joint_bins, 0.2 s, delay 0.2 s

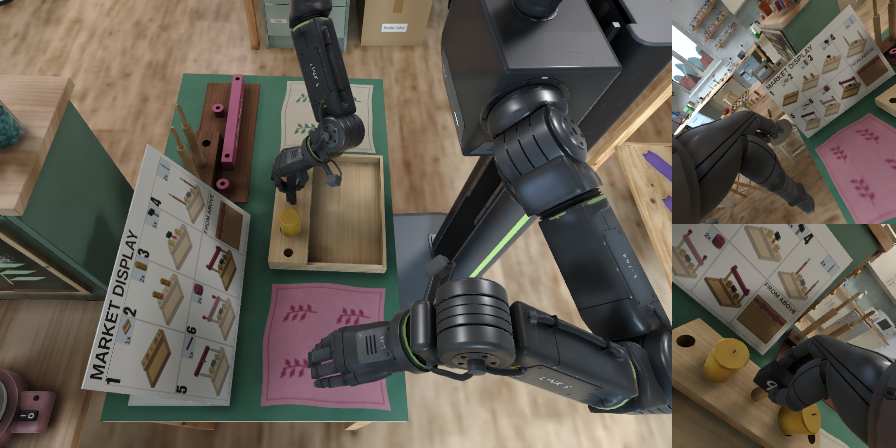R joints 99 -1 -125 109 51 -75 129, 434 51 872, 3 -2 -100, 100 -9 3, 15, tips 12 24 104, 20 51 105, 5 51 105, -9 36 47, -18 35 43. L joints -56 65 83 128 85 -81 13, 344 453 1085, 0 0 -100, -100 0 0, 81, tips 13 10 103, 18 -89 104, 3 -90 105, -11 -90 102, -24 -88 86. Torso joints 729. Base. Camera 397 559 1644, -6 -47 -88, -100 6 4

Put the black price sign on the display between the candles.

127 128 127 127 126 128 128 0 128 128 128 128 128 128 128 128 128 128 128 128 128 128 128 128 128 128 128 128 128 128 255 128 128 128 128 128 128 128 128 128 128 128 128 128 128 128 128 128 128 128
